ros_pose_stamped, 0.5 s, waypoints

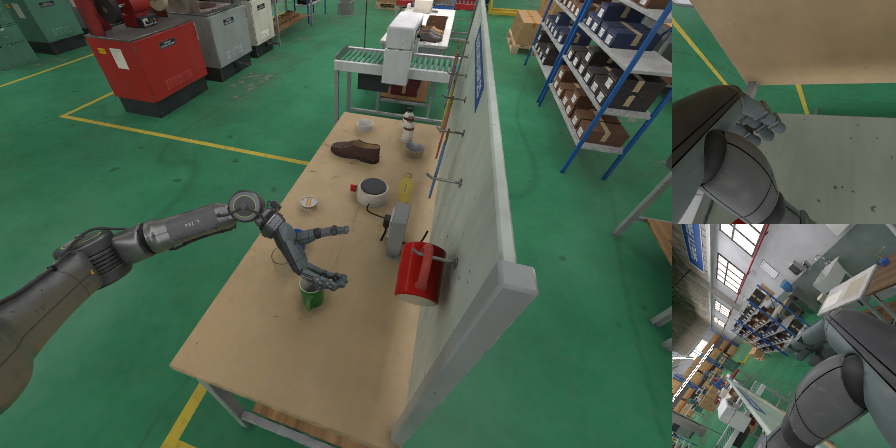R 693 85 804, 31 95 -5, 95 -31 -1, 114, tips 18 -13 147, 25 124 148, 5 125 149, -15 125 145, -33 123 122. L 634 480 321, 88 -48 -1, 27 47 84, 104, tips 18 5 148, 25 -116 149, 4 -116 149, -15 -117 144, -33 -114 127. Camera 415 81 885, 32 63 -71, 89 -45 0
right_pose: {position: {x: 0.6928, y: 0.0851, z: 0.8038}, orientation: {x: -0.591, y: -0.421, z: -0.555, w: 0.407}}
right_gripper: {position: 0.1142}
right_thumb: {thumb_x: 0.0178, thumb_y: -0.0126, thumb_z: 0.1470}
right_index: {index_x: 0.0251, index_y: 0.1241, index_z: 0.1484}
right_middle: {middle_x: 0.0047, middle_y: 0.1246, middle_z: 0.1491}
right_ring: {ring_x: -0.0149, ring_y: 0.1251, ring_z: 0.1447}
right_little: {little_x: -0.0334, little_y: 0.1229, little_z: 0.1224}
left_pose: {position: {x: 0.6338, y: 0.4796, z: 0.3207}, orientation: {x: 0.485, y: 0.520, z: 0.173, w: 0.681}}
left_gripper: {position: 0.1040}
left_thumb: {thumb_x: 0.0178, thumb_y: 0.0055, thumb_z: 0.1483}
left_index: {index_x: 0.0246, index_y: -0.1163, index_z: 0.1491}
left_middle: {middle_x: 0.0045, middle_y: -0.1164, middle_z: 0.1493}
left_ring: {ring_x: -0.0153, ring_y: -0.1171, ring_z: 0.1443}
left_little: {little_x: -0.0328, little_y: -0.1142, little_z: 0.1268}

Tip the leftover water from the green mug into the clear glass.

left_pose: {position: {x: 0.5834, y: 0.5253, z: 0.2459}, orientation: {x: 0.262, y: 0.739, z: 0.154, w: 0.601}}
left_gripper: {position: 0.1036}
left_middle: {middle_x: 0.0053, middle_y: -0.1169, middle_z: 0.1493}
left_ring: {ring_x: -0.0152, ring_y: -0.1173, ring_z: 0.1443}
left_little: {little_x: -0.0336, little_y: -0.1175, little_z: 0.1251}
